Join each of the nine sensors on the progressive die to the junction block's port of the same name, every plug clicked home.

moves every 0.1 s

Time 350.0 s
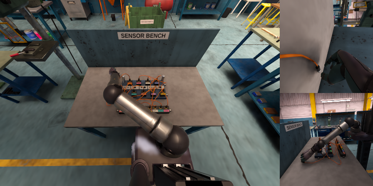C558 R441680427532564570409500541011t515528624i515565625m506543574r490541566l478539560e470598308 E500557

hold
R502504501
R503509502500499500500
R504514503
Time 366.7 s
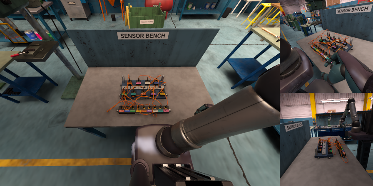C558 R585630288440572464448500586010t515529624i515565625m506544575r490540566l479539560e572533271 E500557

hold
R499500500
hold
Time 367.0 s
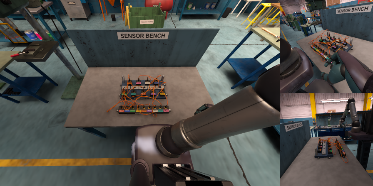C558 R585630288440572464448500586010t515529624i515565625m506544575r490540566l479539560e572533271 E500557

hold
hold
hold
hold
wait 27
done
